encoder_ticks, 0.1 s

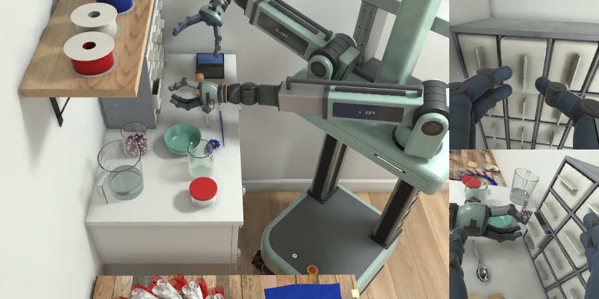R joints 85 102 12 73 -105 -16, 309 -523 241, 90 29 -32, 40 -84 37, 126, tips 0 -75 146, 12 74 147, -12 74 147. L joints -63 81 117 73 11 109, 443 -492 120, 61 -78 -10, 6 -8 99, 25, tips 0 21 145, 12 -21 146, -12 -21 146. Torso joints 673. Camera 1140 398 1083, -49 -46 -74, -70 72 1
3011,3206,12,2882,851,1870,126,0,-75,146,12,74,147,-12,74,147,1336,2966,117,2875,2173,3284,25,0,21,145,12,-21,146,-12,-21,146,673

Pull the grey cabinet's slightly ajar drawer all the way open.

3011,3206,12,2882,851,1870,126,0,-75,146,12,74,147,-12,74,147,1343,2969,138,2878,2166,3280,20,0,18,145,12,-18,147,-12,-18,147,673
